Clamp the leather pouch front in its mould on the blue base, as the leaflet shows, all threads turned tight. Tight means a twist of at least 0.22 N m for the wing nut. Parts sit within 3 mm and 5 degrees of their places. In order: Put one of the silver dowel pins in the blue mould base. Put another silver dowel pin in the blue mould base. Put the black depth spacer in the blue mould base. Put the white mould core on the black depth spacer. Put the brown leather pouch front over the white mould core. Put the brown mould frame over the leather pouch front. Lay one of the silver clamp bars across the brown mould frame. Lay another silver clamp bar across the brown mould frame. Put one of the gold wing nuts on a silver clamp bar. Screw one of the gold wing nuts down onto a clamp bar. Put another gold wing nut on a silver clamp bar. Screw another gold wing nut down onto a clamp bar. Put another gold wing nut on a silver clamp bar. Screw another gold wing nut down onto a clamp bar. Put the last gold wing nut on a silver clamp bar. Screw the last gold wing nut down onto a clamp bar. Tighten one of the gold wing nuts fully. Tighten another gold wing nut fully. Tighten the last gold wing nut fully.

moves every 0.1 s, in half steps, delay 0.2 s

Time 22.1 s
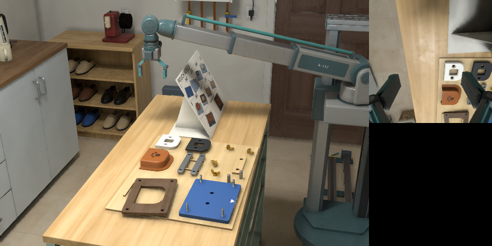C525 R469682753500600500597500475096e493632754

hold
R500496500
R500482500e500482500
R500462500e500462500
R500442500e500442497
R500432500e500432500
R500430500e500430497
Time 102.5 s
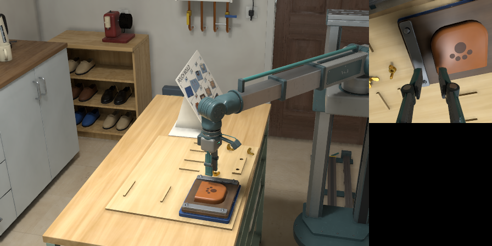C525 R526721626500600499452499412028e545664639

R522530610501516498500
R514544572
R508550540
R504538515502502501500
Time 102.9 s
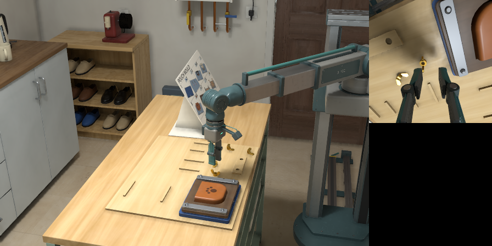C525 R530723646501600499442500418028e550666659

hold
hold
hold
R500502500
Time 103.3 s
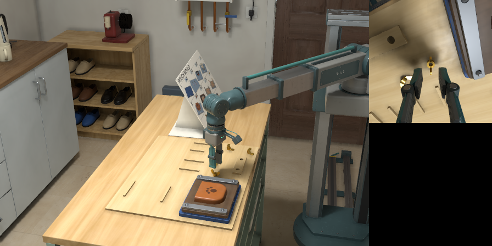C525 R530729650500600500441500419028e552671663

hold
R500502500500500500494
R501512498
R500524497
R500536497
R498540499
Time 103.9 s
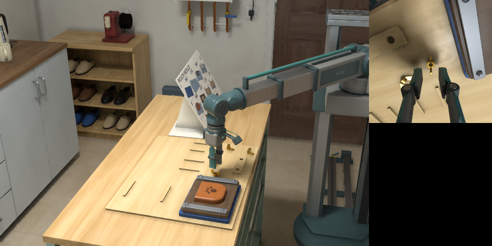C525 R530729650500600500441500419027e552672663

R500534500
R500526500
R500516500
hold
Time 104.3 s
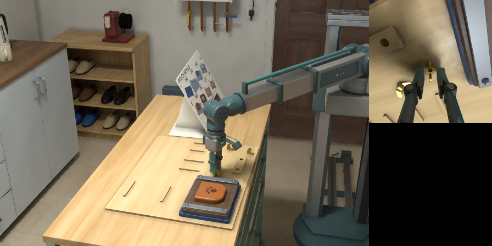C525 R530735649500600500441500419022e551677663

hold
hold
R500500500500500500478
hold
hold
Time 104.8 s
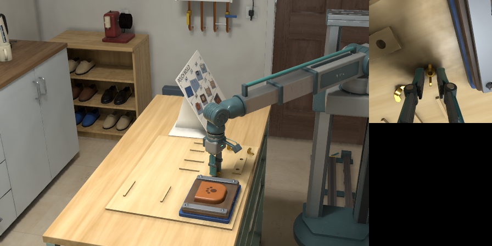C525 R530737649500600500441500419022e551678663

hold
hold
hold
hold
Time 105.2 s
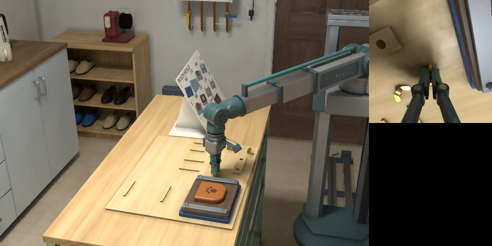C525 R530737649500600500441500419004e551678663

hold
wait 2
R500474500
R495446494
R477426471501494498500
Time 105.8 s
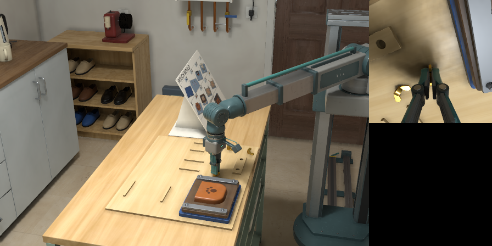C525 R530737649500600500441500419003e551678663

R454424444501488496500
R436440424501484496500
R431462418501482496500
R440486429501486496500
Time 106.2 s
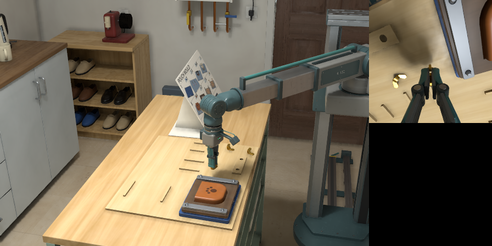C525 R526726645501600500444501417003e548670659

R454502447
R474508468
R489506485500498500500
R496502495499498502500
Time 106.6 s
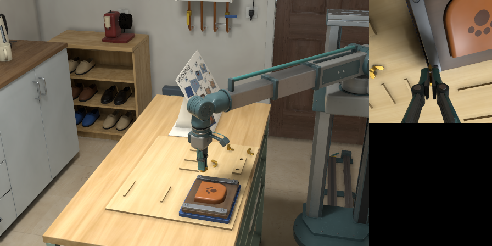C525 R517724634503600501450502413003e537667648

hold
hold
hold
hold
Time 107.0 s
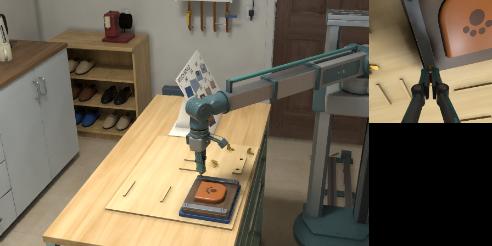C525 R516724633503600500451502413003e535667646

R500504500
R499508502503500500500
R500512503
R499512502
R500512500
R500512500
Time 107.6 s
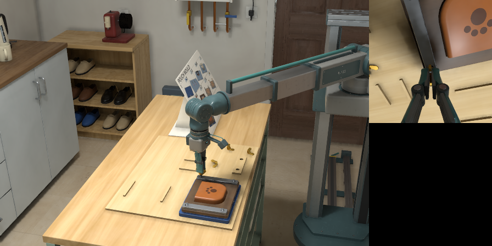C525 R516725633503600501451502413003e535668646

hold
R500500500
hold
hold
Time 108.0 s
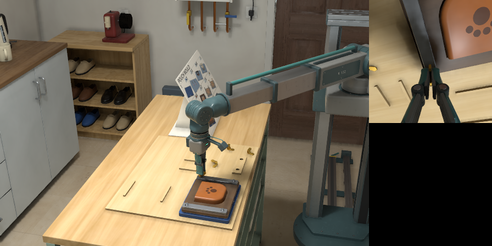C525 R516727633503600501451503413003e535669646

hold
hold
hold
R500500500500500500510
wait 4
R500488500
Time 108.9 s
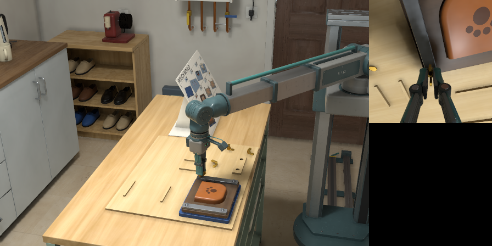C525 R516727633503600501451503413014e535669646

R500472500
R500468500
hold
hold
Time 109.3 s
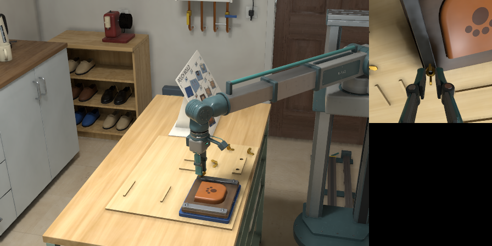C525 R516725633503600501451503413016e535668646

R500498500
hold
hold
R491498489499500502484
R485498477498500503500
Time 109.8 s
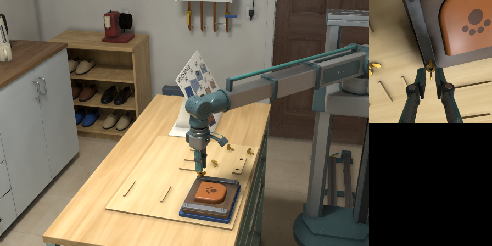C525 R516722633503600501451503413016e535666646

R478496466
R479498465498500506500
R484498474
hold
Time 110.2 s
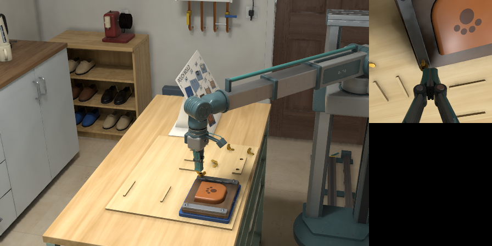C525 R514722629502600501451501413000e534665644

hold
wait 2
R498512499
R500524497
R498528499
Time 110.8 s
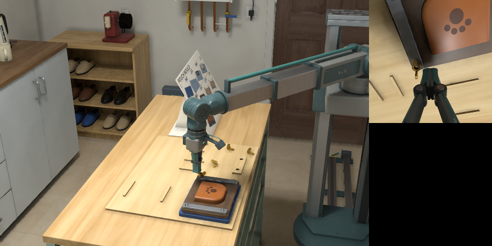C525 R512722627500600500451500413000e533665641

R495524506
R486514547
R480508585
R508504595498500499500
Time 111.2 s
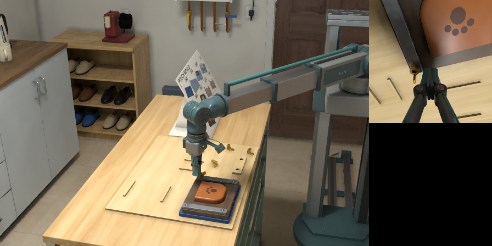C525 R512725627500600500451500413000e533668641

R544500576
R577500534
R587500489
R569500446
